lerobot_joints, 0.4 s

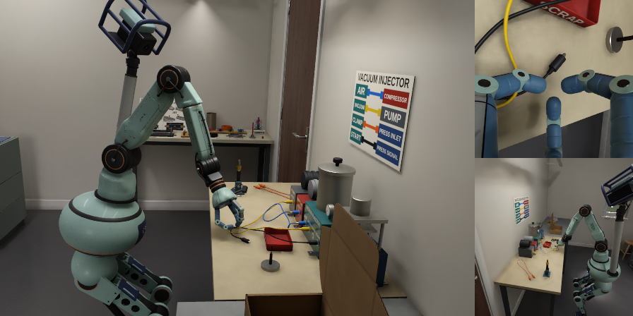R joints 17 18 134 48 -25 43, 408 -229 846, 43 -50 -75, -41 -85 33, 20, tips 0 -18 132, 15 9 132, -16 9 133. Torso joints 196. Base. Camera 280 -1503 1439, 9 96 -25, 100 -8 4
{"j1.pos": 17.1, "j2.pos": 18.3, "j3.pos": 133.6, "j4.pos": 47.8, "j5.pos": -25.3, "j6.pos": 42.6, "grip.pos": 14, "thumb_x.pos": 0.0, "thumb_y.pos": -18.1, "thumb_z.pos": 132.5, "index_x.pos": 15.2, "index_y.pos": 9.0, "index_z.pos": 132.5, "middle_x.pos": -15.9, "middle_y.pos": 8.9, "middle_z.pos": 132.6, "t1.pos": 196.2, "forward.pos": 0.0, "left.pos": 0.0, "turn_left.pos": 0.0}

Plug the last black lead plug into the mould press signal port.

{"j1.pos": 19.5, "j2.pos": 23.8, "j3.pos": 129.9, "j4.pos": 39.6, "j5.pos": -25.7, "j6.pos": 48.1, "grip.pos": 14, "thumb_x.pos": 0.0, "thumb_y.pos": -18.1, "thumb_z.pos": 132.4, "index_x.pos": 15.9, "index_y.pos": 8.7, "index_z.pos": 132.3, "middle_x.pos": -15.8, "middle_y.pos": 8.8, "middle_z.pos": 132.7, "t1.pos": 196.2, "forward.pos": 0.0, "left.pos": 0.0, "turn_left.pos": 0.0}
